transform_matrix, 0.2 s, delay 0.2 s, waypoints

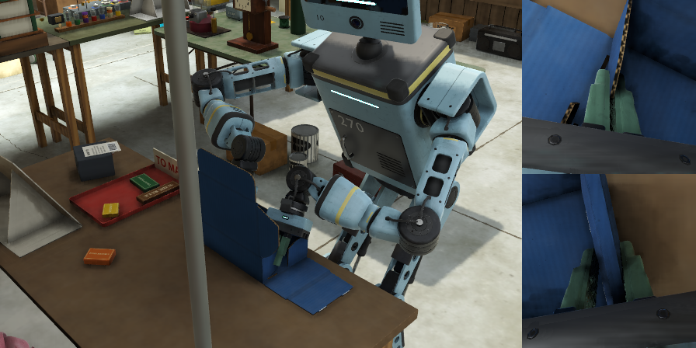R 529 -113 40, 42 2 -91, 2 -100 -2, 23. L 545 100 34, 62 19 -76, 28 -96 -1, 2. Base. Camera 1366 1024 956, -57 -67 -48, -76 65 -2
right matrix: 0.909 0.019 0.417 0.529 0.010 -1.000 0.024 -0.113 0.417 -0.018 -0.909 0.040; gripper: 0.023
left matrix: 0.736 0.275 0.619 0.545 0.201 -0.961 0.188 0.100 0.647 -0.014 -0.762 0.034; gripper: 0.002
base: 0.000 0.000 0.000

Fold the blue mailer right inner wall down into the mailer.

right matrix: 0.913 0.013 0.409 0.534 0.009 -1.000 0.012 -0.121 0.409 -0.007 -0.913 0.033; gripper: 0.009
left matrix: 0.740 0.265 0.618 0.544 0.194 -0.964 0.181 0.099 0.644 -0.014 -0.765 0.023; gripper: 0.000
